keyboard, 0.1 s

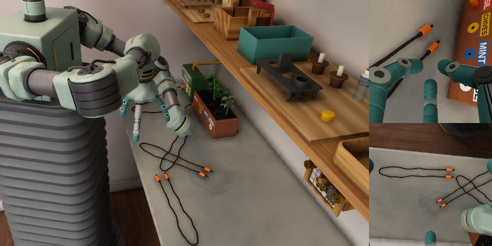R -88 615 910, 0 100 0, 12 0 99, 142, tips 0 -82 147, 71 41 147, -71 41 147. L 74 903 1309, 17 62 77, 13 -79 60, 23, tips 0 19 146, 17 -10 147, -17 -10 147. Base. Camera 1765, 4 56 83, 100 -7 0

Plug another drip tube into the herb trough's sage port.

L> d2 f3 w8
